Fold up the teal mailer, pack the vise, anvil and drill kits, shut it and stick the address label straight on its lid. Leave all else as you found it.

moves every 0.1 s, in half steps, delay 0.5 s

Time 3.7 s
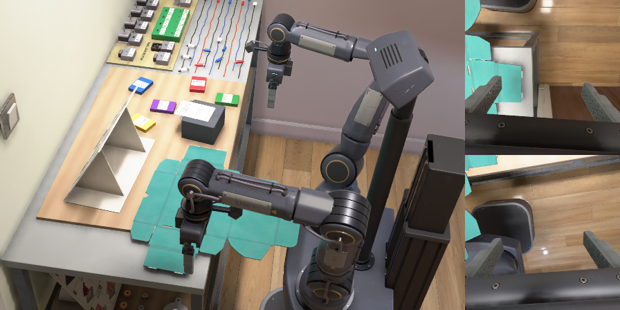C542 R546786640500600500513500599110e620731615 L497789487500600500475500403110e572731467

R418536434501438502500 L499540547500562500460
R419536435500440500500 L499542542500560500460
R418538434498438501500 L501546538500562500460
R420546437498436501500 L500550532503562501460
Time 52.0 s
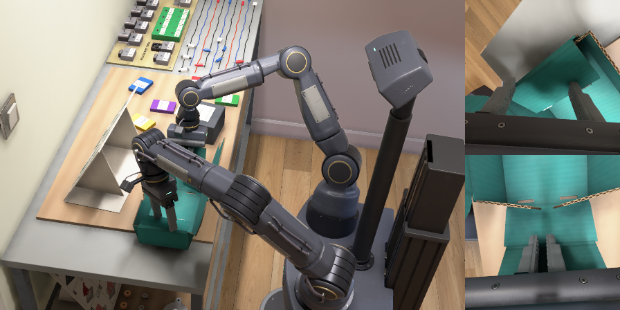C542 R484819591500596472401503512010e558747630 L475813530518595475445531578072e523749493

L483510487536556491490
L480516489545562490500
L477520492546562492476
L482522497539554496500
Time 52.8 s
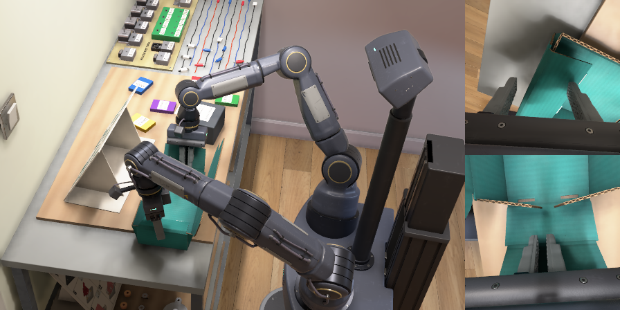C542 R484819591500596472401503512010e558747630 L471815527517598493481510598068e523750483

R495426503521500500540 L510516550
R497448502517500497500 L511514544
R498482501 L509514541
L509514536
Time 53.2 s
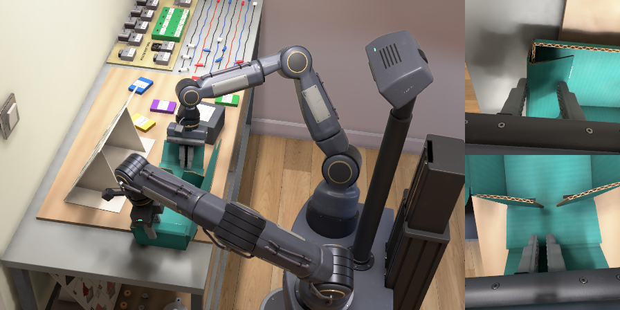C542 R484817591498596472401502513010e558747630 L468818530519598509513488598040e520754478

L510514529
R502498503
hold
hold
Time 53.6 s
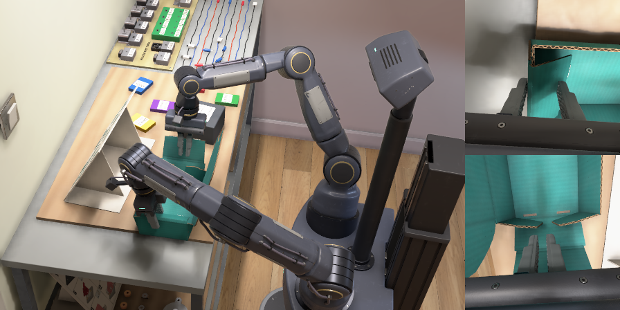C542 R483806591498598483401500513010e559744625 L469818538519598507513490599041e518756484

hold
R494518497507500501506 L505510504
R487534494513498499500 L504508500502502496503
R490538494511498499500 L504506500
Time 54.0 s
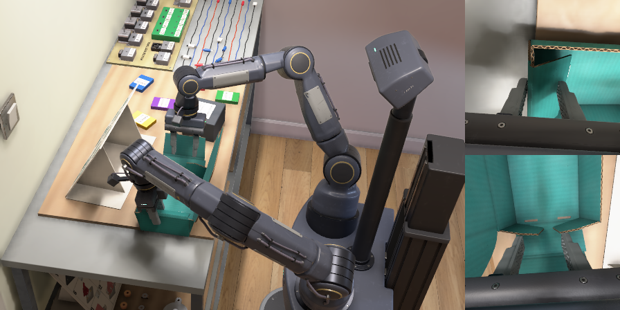C542 R483806592498598483401500513050e559744625 L469818541519598507513491599040e517756486

R495532496506500499488 L503504501502500499500
R500522496
R500514491501500502474
R499518487
R499522482500500500464
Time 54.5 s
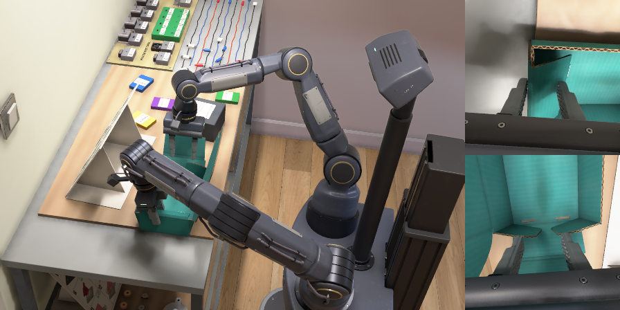C542 R481809591498599487401500513056e556745624 L469818541520598507513490599040e517756486

R500520484 L503500501
R500516488
hold
hold
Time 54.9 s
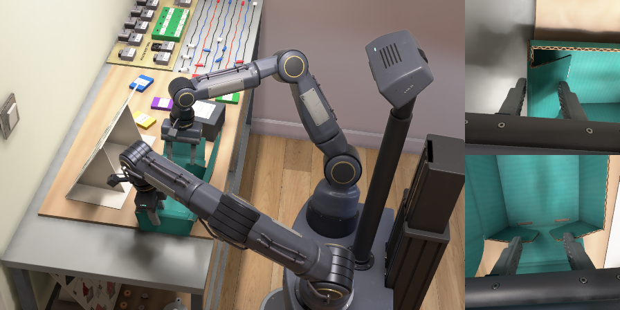C542 R480813590499599490401500513056e554746623 L469818541520598508514489598043e517756486

hold
R503506498498500497500 L498506501496500500504
R503506498499500494500 L496512500491498500500
L494514501489498501500
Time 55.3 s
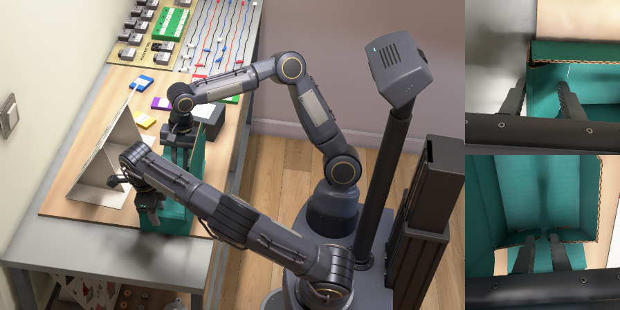C542 R480815587499599490401500513020e553747622 L469819541520598508513489598043e517756486

L496512500489500501488
L497510495492500502500
L500504488492500502460
L500498479489500501460
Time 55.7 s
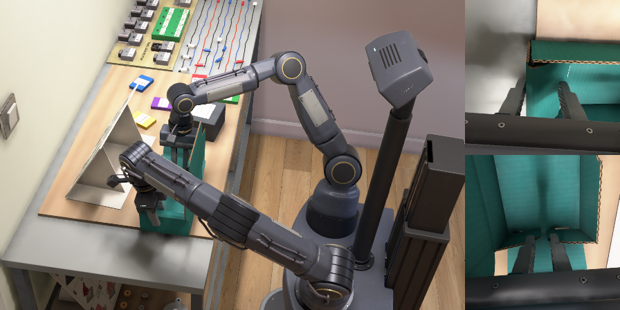C542 R480815587499599489401501513020e553747622 L469819541520598507513490599043e517757486

L499496478489500501461
L498496485
L501498495
hold
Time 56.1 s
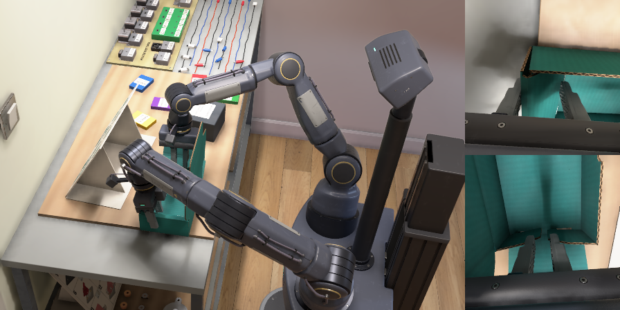C542 R480815587501599489401503513020e552747621 L468822541519598500513497599047e515758490

hold
hold
hold
R499456505499496498500
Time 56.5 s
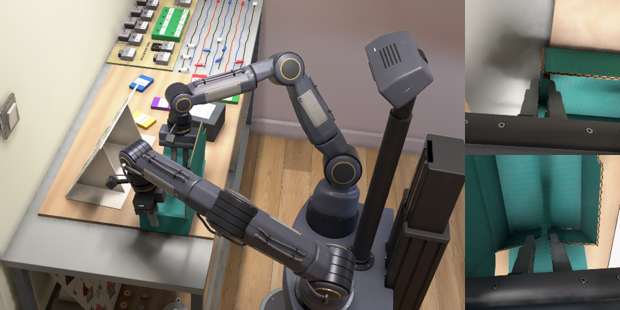C542 R480815587501599489401502513020e552747621 L467821538518598495513503599009e516757490

R497412511496490500528
R498400513489470504500
R501428518481450506500
R499454531476440511500e498518538
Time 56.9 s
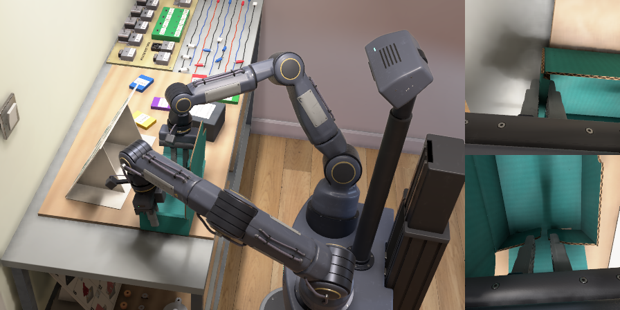C542 R480815587501599489401503513020e552747621 L467821538518598495513502599008e516757489

R498472540476438514500
R499486551475438517500
R498496554476440518500
R498502557475440521500
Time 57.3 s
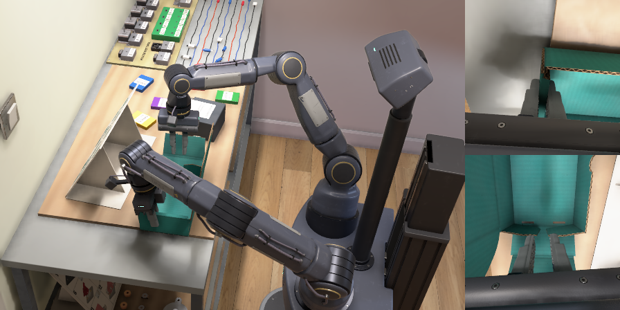C542 R479800589502599484400502498020e553746621 L467821537518598495513502599008e516757489

R498504554476442523500
R499506556475442526500
R499506556475444528500
R499506558476446530500
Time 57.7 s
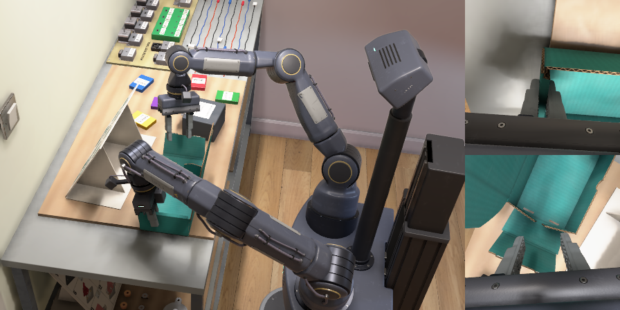C542 R479795598502595468411488457048e553750629 L467821537518598495513502599008e516757489

R499506558479452528500
R500502537488470519500
R501500513
R502498499499498503500
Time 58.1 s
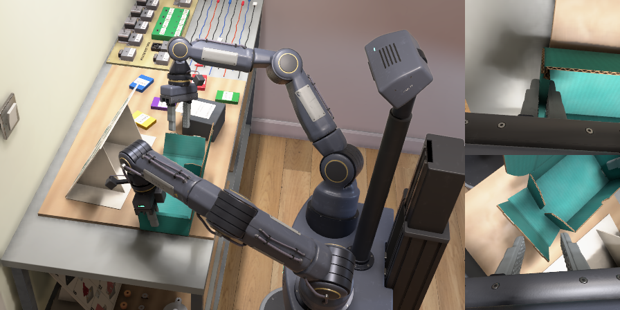C542 R478796610503588453439465429048e553757639 L467821538518598495513502599008e516757489

hold
hold
hold
hold
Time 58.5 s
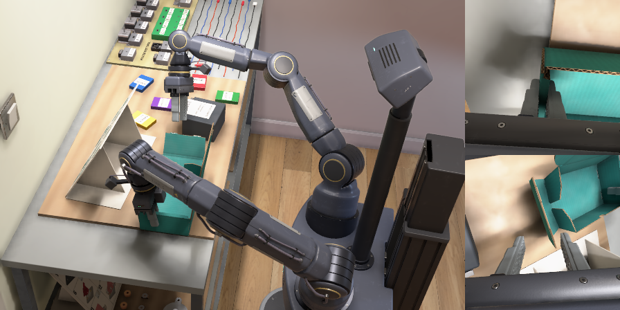C542 R477797620504582443467448422048e552764645 L467821538518598495513502599008e516757489

R502498496
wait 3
R507512521497496502500
R512530537494492506500
R510550526492490509500
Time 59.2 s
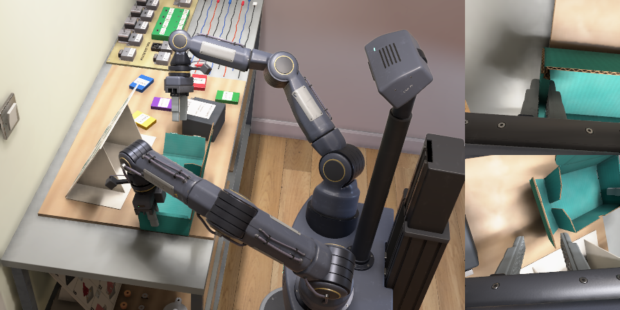C542 R477797619503582443467447422048e552764645 L467821538518598495513502599008e516757489

R504558495490488510500
R501562477492490507500
R499556466498496504500
R499526457
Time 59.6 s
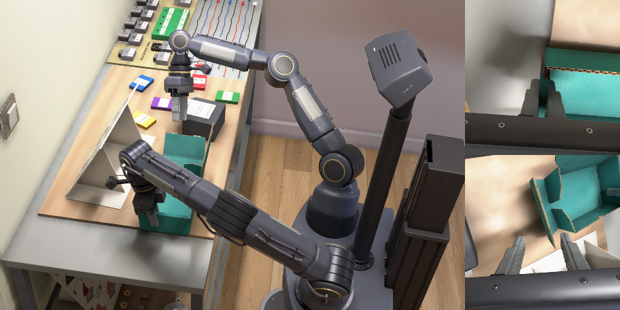C542 R478798620503582443468447422048e552765646 L467821538518598495513502599008e516757489

R497494454
R495482450
R495490447498498501500
R489506437499492505500
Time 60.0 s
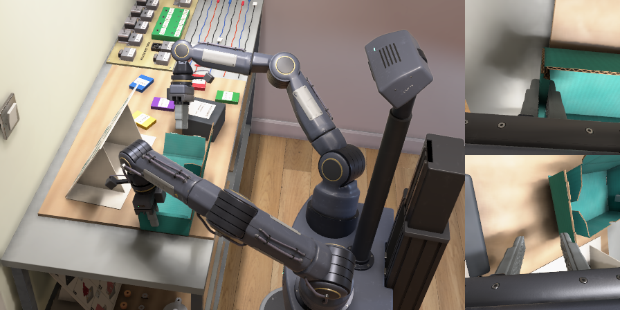C542 R479810622503578438477440423048e555769651 L467821538518598495513502599008e516757489

R484518428499488510500
R487508429500488512500
R493494435501488511500
R496492449
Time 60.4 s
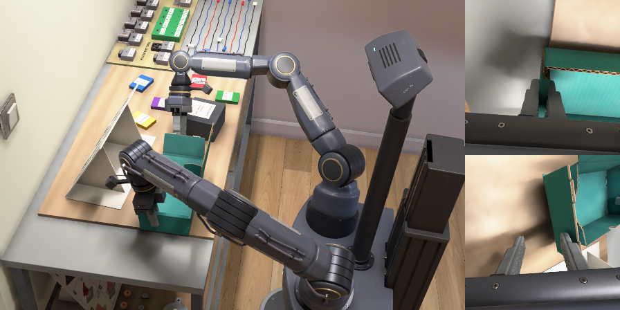C542 R478812613503579438478440423048e555768650 L467821538518598495513502599008e516757489

R498498460
R497502467512500498500
R498502469526500497500
R497504467535500496500
